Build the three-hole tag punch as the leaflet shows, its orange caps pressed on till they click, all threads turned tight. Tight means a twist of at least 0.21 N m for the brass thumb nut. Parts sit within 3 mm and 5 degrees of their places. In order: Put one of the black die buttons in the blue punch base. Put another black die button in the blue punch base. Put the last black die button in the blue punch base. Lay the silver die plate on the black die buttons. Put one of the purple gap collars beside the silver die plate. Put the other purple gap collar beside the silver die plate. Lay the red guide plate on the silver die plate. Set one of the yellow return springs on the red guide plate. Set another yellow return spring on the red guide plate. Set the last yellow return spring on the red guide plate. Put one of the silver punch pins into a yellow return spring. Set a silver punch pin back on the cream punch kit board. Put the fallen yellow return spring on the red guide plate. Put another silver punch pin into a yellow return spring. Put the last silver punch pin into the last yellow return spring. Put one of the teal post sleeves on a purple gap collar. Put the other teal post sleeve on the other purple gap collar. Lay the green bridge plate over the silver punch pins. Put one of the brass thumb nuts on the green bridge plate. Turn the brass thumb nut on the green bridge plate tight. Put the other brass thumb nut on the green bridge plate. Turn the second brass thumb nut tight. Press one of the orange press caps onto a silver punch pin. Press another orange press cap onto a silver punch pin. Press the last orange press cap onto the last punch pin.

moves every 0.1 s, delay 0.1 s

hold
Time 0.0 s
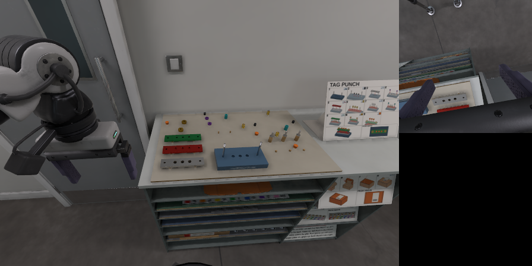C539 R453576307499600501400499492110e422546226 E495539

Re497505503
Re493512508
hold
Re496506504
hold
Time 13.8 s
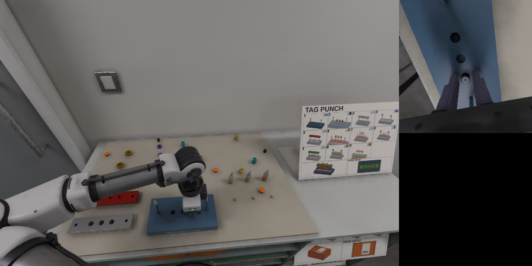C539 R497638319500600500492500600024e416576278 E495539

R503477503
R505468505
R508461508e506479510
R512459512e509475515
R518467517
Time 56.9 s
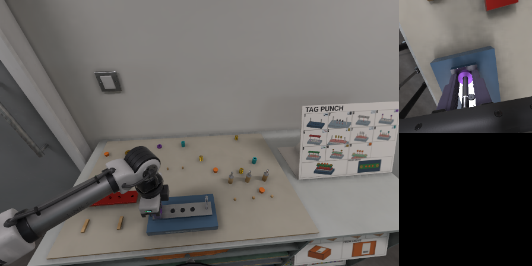C539 R470635316500600500493500600023e411572247 E495539

hold
hold
hold
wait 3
R500495500
R500487500
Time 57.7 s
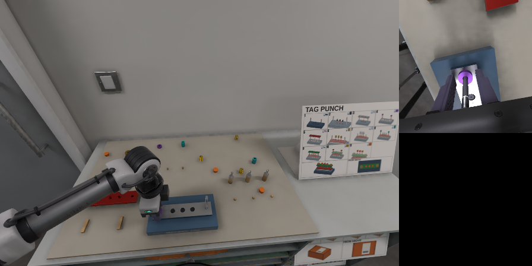C539 R470634316500600500493500600034e412572247 E495539

R500475500
R500466501500500500510
R498461504e504480501
R497462509e504479504
R496472519e504484515
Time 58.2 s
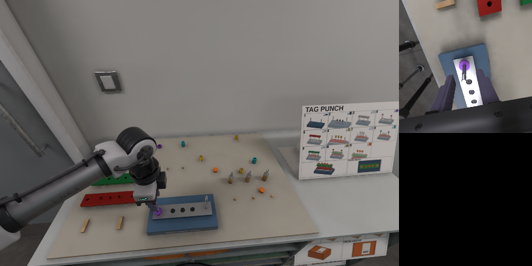C539 R469616318500600500493500600044e413563247 E495539

R494486530e503491525
R492500541
R491510547500499500500
R491514550e504507540
R491515551e507506541
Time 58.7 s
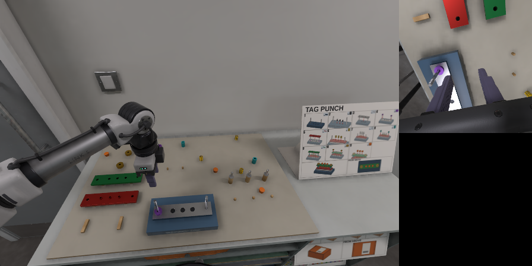C539 R465616339500600500492501600044e415563264 E495539

R490515552e508507539
R490516551e510509539
R490515551e512510539
R490515551e514510539
R490515552e516509538
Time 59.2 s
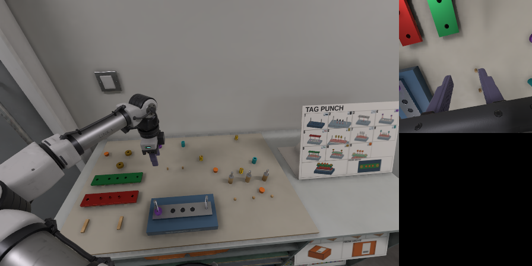C539 R460623367501600499492501600044e420567285 E495539

R490516552
R490516552500500501500
R491516551
R492516546e525511534
R492516540e524510529
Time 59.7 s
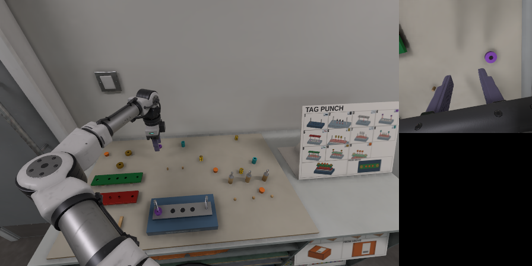C539 R456631393501600499492501600044e433574306 E495539

R493515530e520509523
R496515519e513509514
R498512509e506506507
R499508503
hold
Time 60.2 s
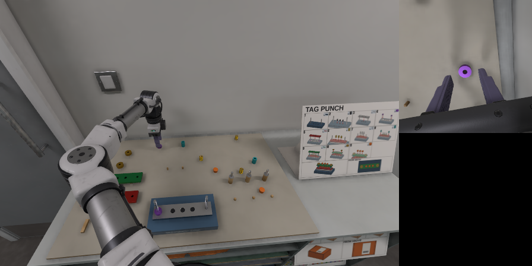C539 R454637402500600499492501600044e439578313 E495539

hold
hold
R500504499
R500509499
R500512499
R500510500
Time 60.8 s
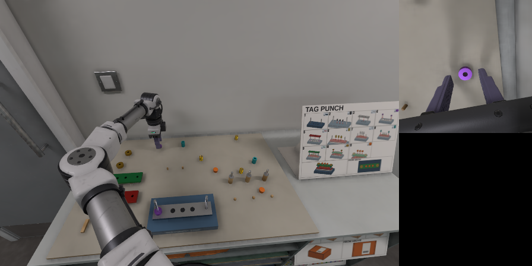C539 R454640402500600500492500600044e439579313 E495539

R500506500
hold
hold
R500500500500500500460
R500500500500500500460
R500500500500500500460
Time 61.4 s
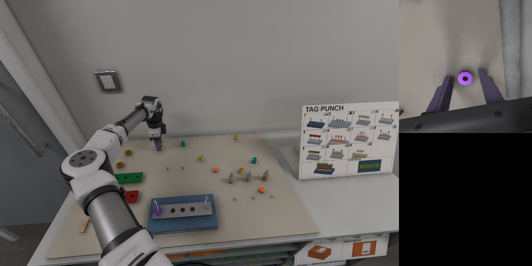C539 R454642402500600500492500600043e439580313 E495539

hold
R500500500500500500472
hold
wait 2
R501495499
R503490496
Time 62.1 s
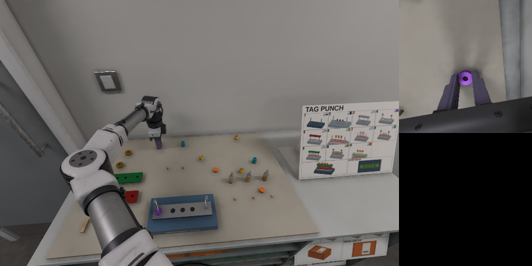C539 R454641402500600500492500600021e439580313 E495539

R507484489
R513481481
R520480470e483485480
R525482462e481483475
R528483457e482485475
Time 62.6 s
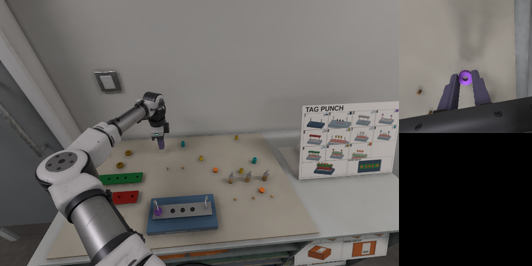C539 R462632390499600501492499600021e431574304 E495539

R530485456e484489476
R530486455e486489477
R531486455e488488478
R531486455499500499500e491490482
R530485455e492488482
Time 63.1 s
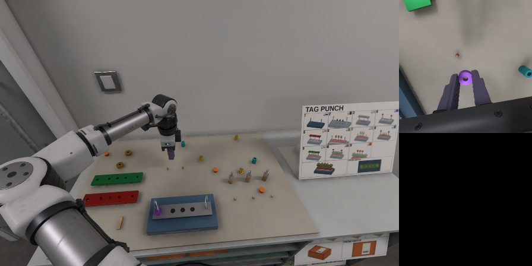C539 R478625366500600500492500600021e424567293 E495539

R530486454
R531486455
R531486455e497489489
R530485455e498486490
R530485455e500486493
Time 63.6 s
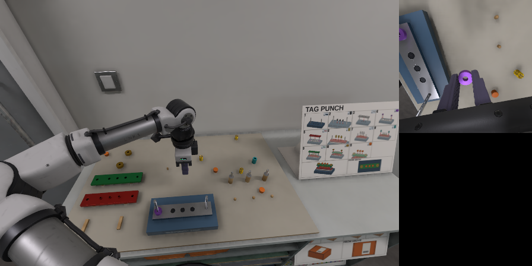C539 R494618341500600500492500600021e422561286 E495539

R530486456e501487496
R528490459e502488498
R524493464500500499500
R518498474
R513503483
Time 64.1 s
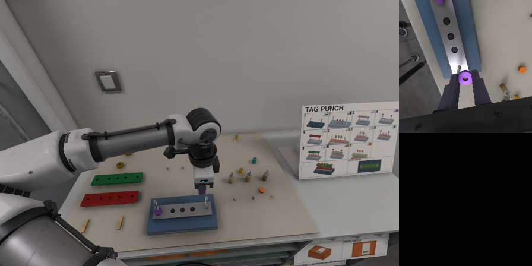C539 R507613322500600501492499600021e423555285 E495539

R507506492
R503506497
hold
hold
hold
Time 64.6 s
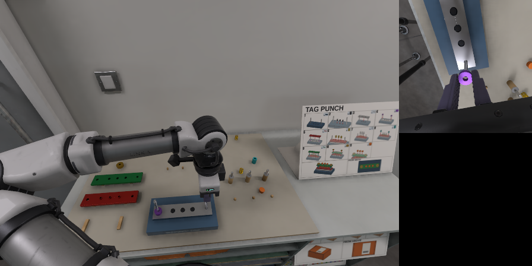C539 R508616319501600500492500600021e424556286 E495539

R500501501
R501502501
R502503501
R501504500
R500505500
R500505500
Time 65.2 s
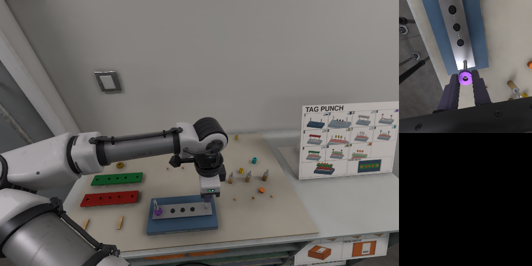C539 R509617320501600500492500600021e424557287 E495539

R500506500
R500506500
R500506500
R500505500e501498500
R500505500
